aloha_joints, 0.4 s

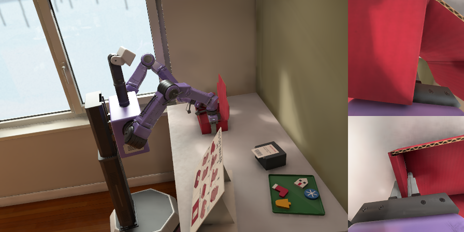R joints 138 -9 20 84 8 -63 53, 536 -69 815, -1 -1 -100, 16 99 -1, 13. L joints 138 31 26 119 -151 -42 136, 608 162 856, 85 -17 -49, 20 98 0, 6. Torso joints 593. Base. Camera 74 -1558 1825, 14 86 -49, 96 -23 -13
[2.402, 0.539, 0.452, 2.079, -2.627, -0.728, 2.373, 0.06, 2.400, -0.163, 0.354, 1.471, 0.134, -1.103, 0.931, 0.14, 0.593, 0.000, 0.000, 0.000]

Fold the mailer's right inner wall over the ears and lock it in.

[2.396, 0.548, 0.452, 2.081, -2.638, -0.735, 2.377, 0.00, 2.415, -0.181, 0.351, 1.466, 0.142, -1.130, 0.957, 0.26, 0.592, 0.000, 0.000, 0.000]
